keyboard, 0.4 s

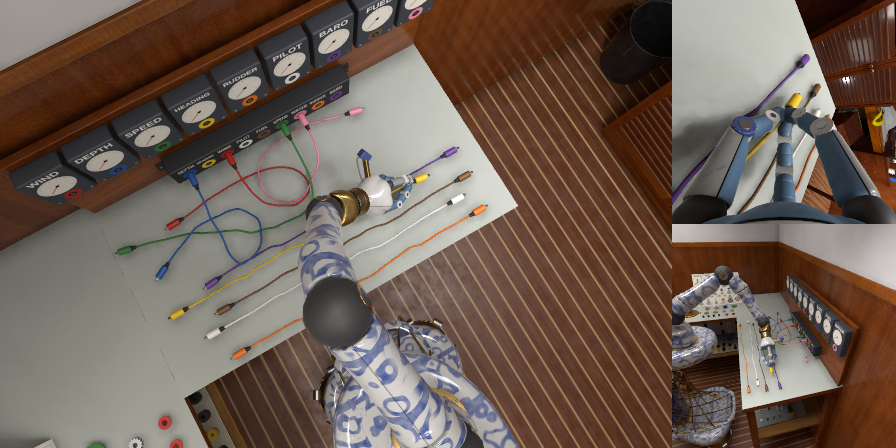R 153 1129 297, 72 57 40, 67 -41 -61, 0, tips 0 -6 148, 4 4 148, -6 5 148. Base. Camera 2018, 0 98 18, 100 0 0

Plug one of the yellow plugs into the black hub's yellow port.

> a14 r7 s5 q3 z12 index -1 0 -1
